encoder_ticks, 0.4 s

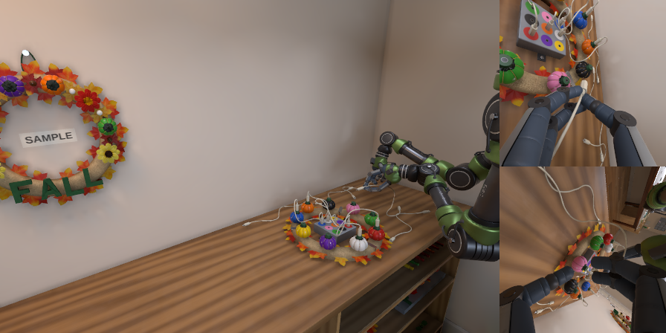R joints -2 30 84 21 -106 -129, 582 -64 143, -42 68 -61, -64 25 72, 22, tips 0 -20 129, 12 19 130, -12 19 131. L joints -43 3 108 -77 -65 -142, 557 59 164, 62 52 -59, 74 -12 66, 0, tips 0 4 144, 12 -9 146, -12 1 145. Torso joints 612. Base. Camera -89 1071 630, 81 -50 -31, -53 -85 -3
2020,2388,3003,2292,843,580,22,0,-20,129,12,19,130,-12,19,131,1555,2084,3279,1169,1313,432,0,0,4,144,12,-9,146,-12,1,145,612,0,0,2048

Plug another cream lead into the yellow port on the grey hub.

1972,2351,3100,2164,881,453,22,0,-20,129,12,19,130,-12,19,131,1666,2140,3349,1426,1192,321,0,0,-20,129,12,12,136,-12,17,135,612,0,0,2048
